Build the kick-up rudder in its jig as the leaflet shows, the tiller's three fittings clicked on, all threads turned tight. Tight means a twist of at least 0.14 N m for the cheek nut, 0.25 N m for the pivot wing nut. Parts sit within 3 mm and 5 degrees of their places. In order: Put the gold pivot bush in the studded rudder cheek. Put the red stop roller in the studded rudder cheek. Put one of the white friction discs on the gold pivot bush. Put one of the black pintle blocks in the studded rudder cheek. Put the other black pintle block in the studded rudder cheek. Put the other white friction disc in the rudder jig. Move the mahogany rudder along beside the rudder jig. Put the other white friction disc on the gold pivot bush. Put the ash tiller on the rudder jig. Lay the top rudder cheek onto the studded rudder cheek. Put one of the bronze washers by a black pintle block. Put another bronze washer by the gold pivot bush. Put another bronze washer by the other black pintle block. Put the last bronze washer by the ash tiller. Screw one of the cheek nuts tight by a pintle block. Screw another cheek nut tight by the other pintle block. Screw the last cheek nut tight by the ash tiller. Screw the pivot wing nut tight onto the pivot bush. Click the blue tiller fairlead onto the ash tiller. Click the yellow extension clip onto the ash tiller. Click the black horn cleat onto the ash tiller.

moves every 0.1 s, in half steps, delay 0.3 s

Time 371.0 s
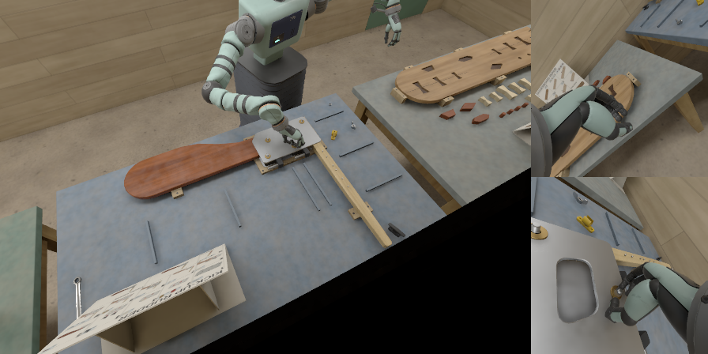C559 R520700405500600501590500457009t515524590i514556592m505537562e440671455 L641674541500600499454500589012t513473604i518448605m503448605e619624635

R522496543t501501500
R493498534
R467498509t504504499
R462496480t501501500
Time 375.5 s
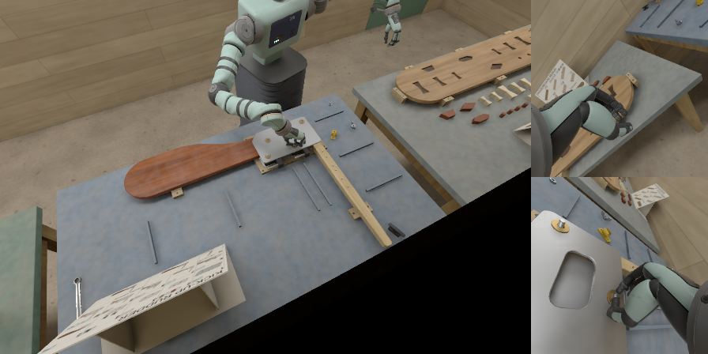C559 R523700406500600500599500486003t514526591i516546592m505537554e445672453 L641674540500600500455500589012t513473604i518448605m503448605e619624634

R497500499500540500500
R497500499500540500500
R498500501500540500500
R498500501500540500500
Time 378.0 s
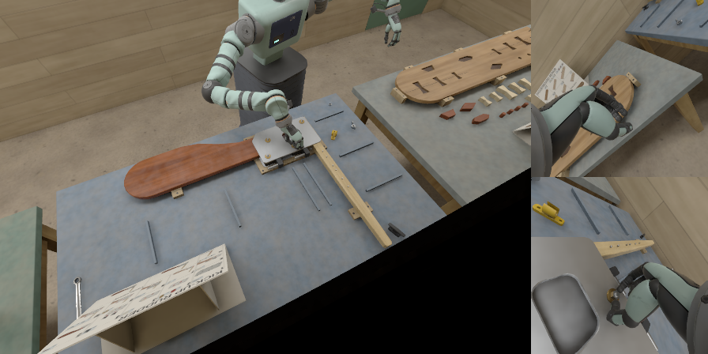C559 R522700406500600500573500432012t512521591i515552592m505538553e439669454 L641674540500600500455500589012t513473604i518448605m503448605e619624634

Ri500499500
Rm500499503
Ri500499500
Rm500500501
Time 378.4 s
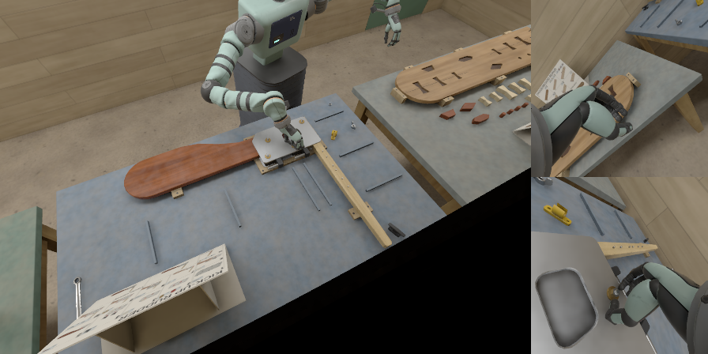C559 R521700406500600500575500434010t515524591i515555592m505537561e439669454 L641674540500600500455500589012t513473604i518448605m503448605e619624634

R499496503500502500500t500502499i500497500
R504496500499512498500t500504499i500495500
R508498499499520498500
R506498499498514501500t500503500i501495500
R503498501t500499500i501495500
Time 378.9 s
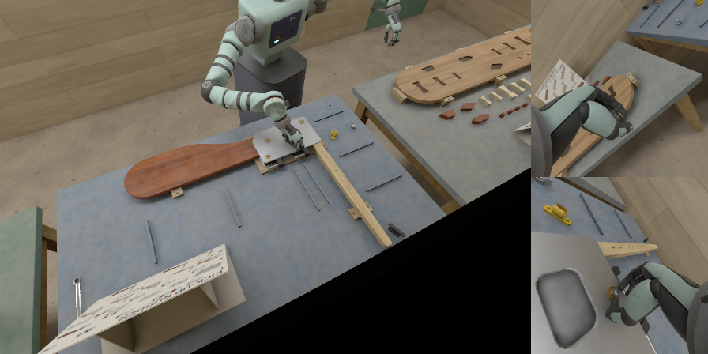C559 R521700406500600500573500432007t515525591i515553592m505537562e439669454 L641674540500600500455500589012t513473604i518448605m503448605e619624634

Ri501495500
Ri500495500
Rt501504498i500497498
Rt502512495i502492494m500500498
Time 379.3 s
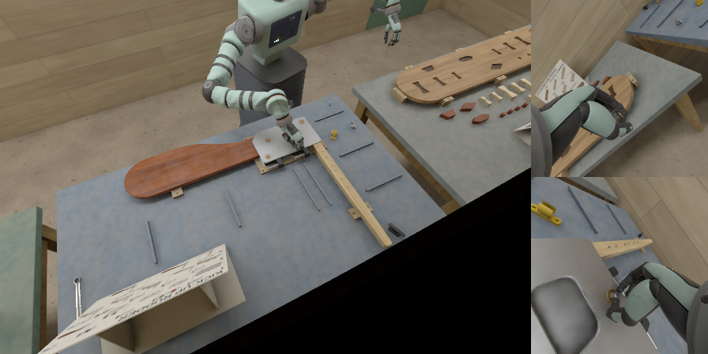C559 R523700406500600499567500426005t514524591i516547592m505537562e440669454 L641674540500600500455500589012t513473604i518448605m503448605e619625634

Rt503518491i503487490m500500497
R501498502502502499500t502518490i502486489
R501498502500512500500t502519490i500484489m500500497
R500498500500522500500m500500497
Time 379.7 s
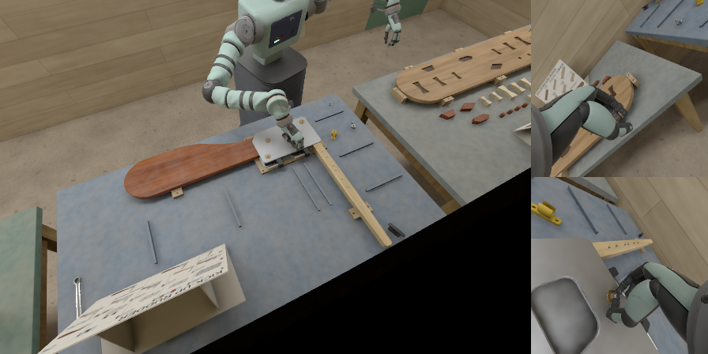C559 R522700406500600499568500426004t514525591i518546592m505537561e440669454 L641674540500600500455500589012t513473604i518448605m503448605e619624634

R498498501500530500500
R496500500500536500500t505519489m500500497e516508497
R496500500500538500500
R496500500500538500500
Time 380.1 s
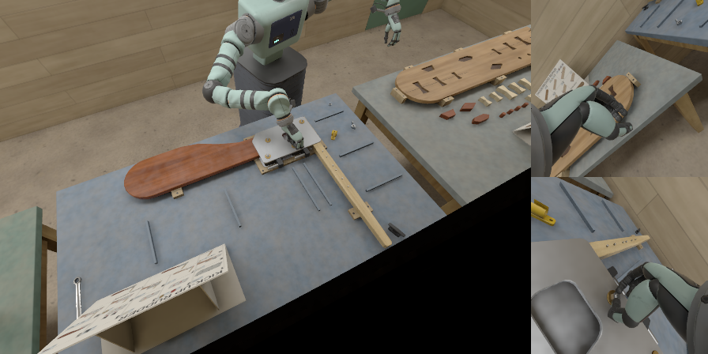C559 R523700406500600500556500417003t511526591i516546592m505537557e441668453 L641674540500600500454500589012t513473604i518448605m503448605e619625634

R496500500500538500500t507519489i503484488m500500498
R496500500500538500500
R496500500498538501500
R494500501498538501500m500501499
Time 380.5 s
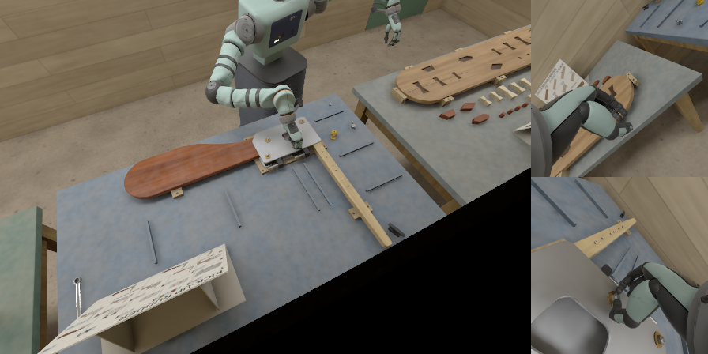C559 R523700406500600500533500406003t510526591i516546592m505537555e445669452 L641674540500600500454500589012t513473604i518448605m503448605e619624634

R494500501500538500500
R494500501500538500500
R494500501500532500500t510519489
R494500501500522500500
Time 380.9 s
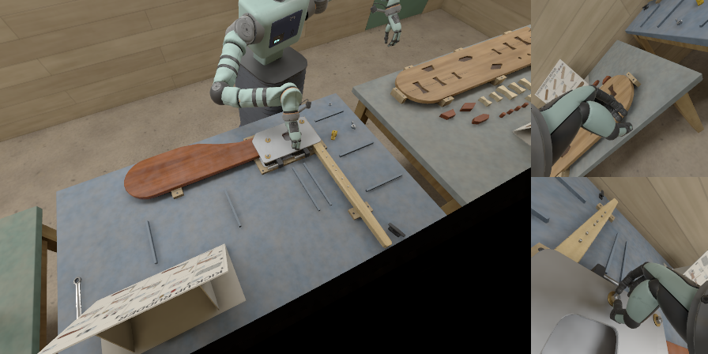C559 R522700406500600499506499400003t509526591i516547592m505537553e450669451 L641674540500600500454500589012t513473604i518448605m503448605e619624634

R494500501500512500500
Rt512519488
hold
hold
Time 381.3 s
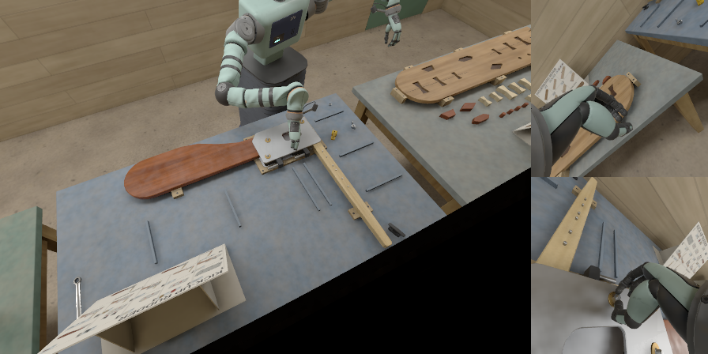C559 R522700406500600500486500401003t507526591i516547592m505538553e454669450 L641674540500600500455500589012t513473604i518448605m503448605e619624635

R494500501500486500500t507511495i501491494
R494500501500472500500t499500500i500499500
R494498501500480500500t499499500i500501500
R494496501500492500500t499498500i500502500
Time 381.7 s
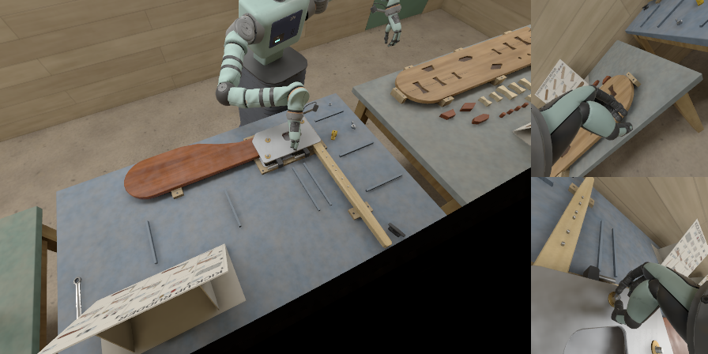C559 R522700406500600500487500401003t507526591i516547592m505538553e453669450 L641674540500600500455500589012t513473604i518448605m503448605e619624635

R495488502500492500500t500497500i500503500
R494476505500486500500t500496500i500503500
R494466507500478500500t503496500i500507500m500499503
R496462506500476500500t505500499i499506499m500499506
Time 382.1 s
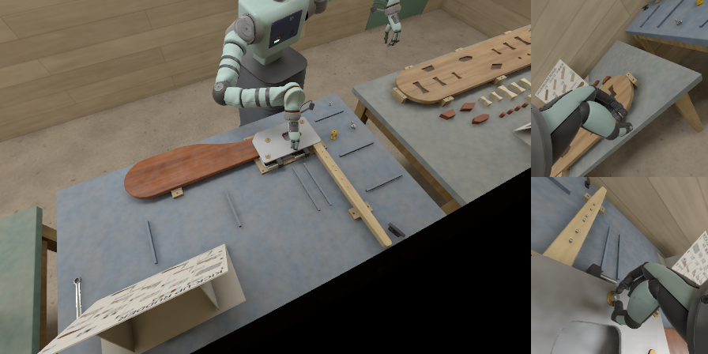C559 R522700406500600500500500400005t507525591i516548593m505538553e450669451 L641674540500600500455500589012t513473604i518448605m503448605e619624634

R497474503500486500500t506502499i499504499m500498506
Rm500500505
Rt503502500m500500504
hold
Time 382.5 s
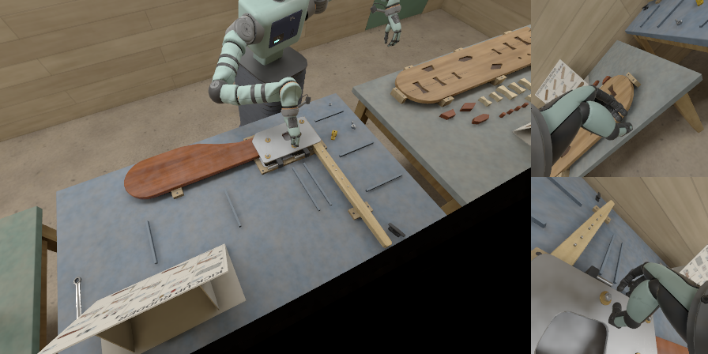C559 R521693407500600499515499401011t510522591i515554592m505537557e447666451 L641674540500600500455500589012t513473604i518448605m503448605e619624634

R498496501500498500500
hold
hold
hold
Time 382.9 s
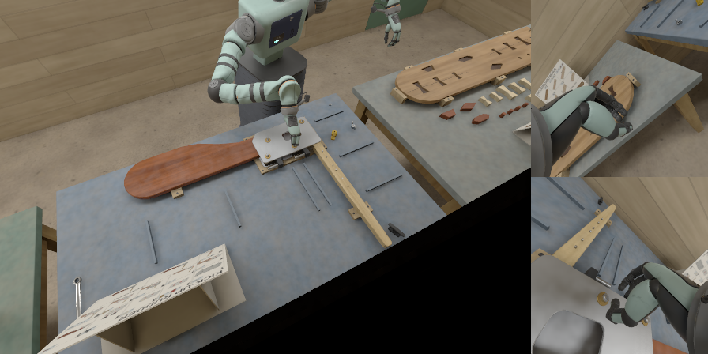C559 R521693407500600500516500401009t514524590i515555592m505536562e447665451 L641674540500600500455500589012t513473604i518448605m503448605e619624634

R511480519500496500500t500498500i499501500
R525466539500492500500m500500501
R539474561500488500500i500501500
R552486580502486499500
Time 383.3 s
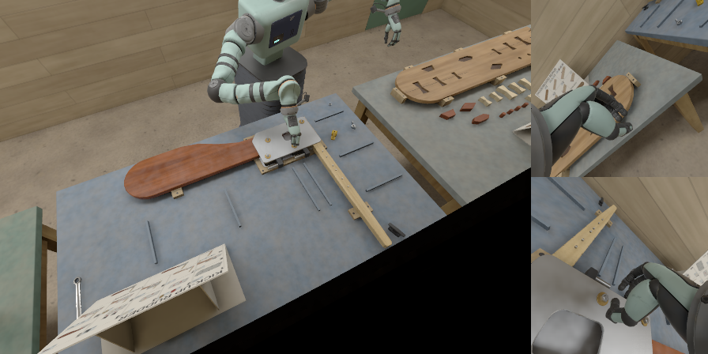C559 R522691408500600500518500402009t514524590i515555592m505536562e447665451 L641674540500600500455500589012t513473604i518448605m503448605e619624634

R558492588502484499500
R559496590502484499500
R558498588502484499500
R558498588500484500500
